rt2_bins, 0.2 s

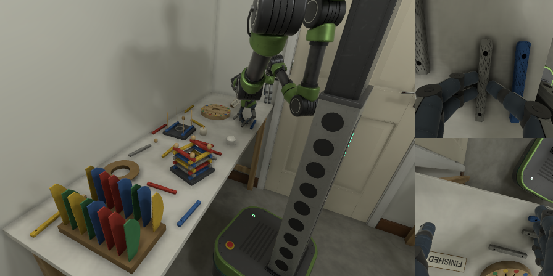R 345 -451 902, 0 0 -100, -54 84 0, 126, tips 0 -75 145, 12 75 147, -12 74 147. L 362 -258 797, 0 0 -100, -99 -17 0, 9, tips 0 12 144, 12 -15 146, -12 -15 146. Base. Camera -204 877 1381, 52 -70 -50, -78 -62 5

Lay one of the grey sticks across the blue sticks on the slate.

0 128 128 128 128 128 128 1 128 128 128 128 128 128 128 128 128 128 128 130 128 128 128 255 128 124 126 128 132 126 128 132 126 128 128 128
